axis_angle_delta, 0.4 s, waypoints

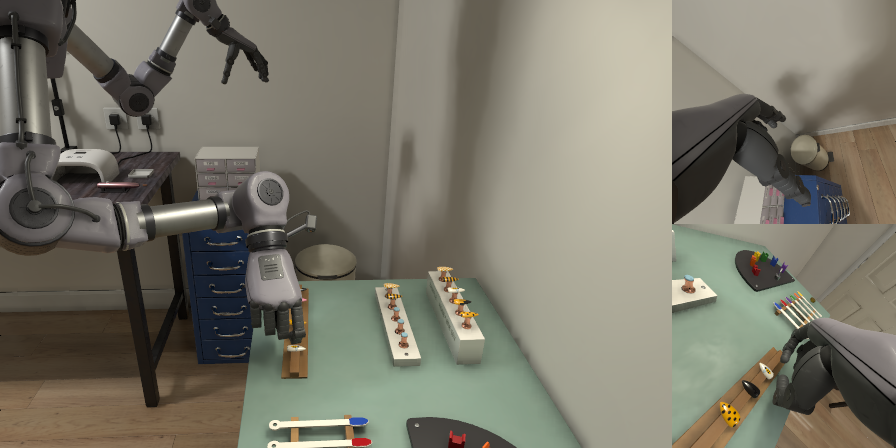R 290 -554 841, -1 -1 -100, -22 -98 2, 8, tips 15 30 109, 22 63 110, 5 44 74, -11 40 66, -27 38 59. L 523 215 1116, 0 0 -100, -100 0 0, 96, tips 15 12 123, 26 -105 124, 5 -106 125, -16 -106 122, -40 -102 103. Base. Camera 36 -1140 1331, 46 78 -42, 87 -50 2

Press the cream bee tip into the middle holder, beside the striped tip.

right position: 0.1 -0.2 -0.5; rotation: -0.30 -0.14 -0.94 0.1; gripper: 0.8; thumb: 0.0 0.0 0.0; index: -0.1 -0.1 0.0; middle: 0.0 0.0 0.0; ring: 0.0 0.0 -0.1; little: 0.0 0.0 0.0
left position: 0.0 0.0 0.0
base: 0.0 0.0 0.0
